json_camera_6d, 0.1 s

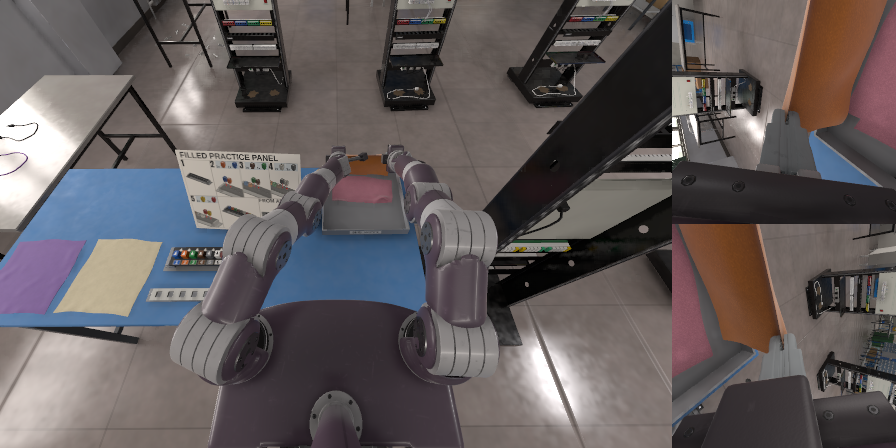R 212 -272 988, 0 -38 92, -1 -92 -38, 2. L 8 -269 982, -1 -40 92, 0 92 40, 2. Base. Camera 847, 0 -52 -86
{"right": {"position": [0.212, -0.272, 0.988], "rotation": [-1.000, 0.008, -0.001, -0.007, -0.925, -0.381], "gripper": 0.002}, "left": {"position": [0.008, -0.269, 0.982], "rotation": [1.000, -0.001, 0.005, -0.001, 0.916, 0.400], "gripper": 0.002}, "base": [0.000, 0.000, 0.000]}

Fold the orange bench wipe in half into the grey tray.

{"right": {"position": [0.214, -0.264, 0.995], "rotation": [-1.000, 0.008, -0.002, -0.007, -0.932, -0.364], "gripper": 0.002}, "left": {"position": [0.006, -0.261, 0.989], "rotation": [1.000, -0.008, 0.010, 0.003, 0.927, 0.375], "gripper": 0.001}, "base": [0.000, 0.000, 0.000]}
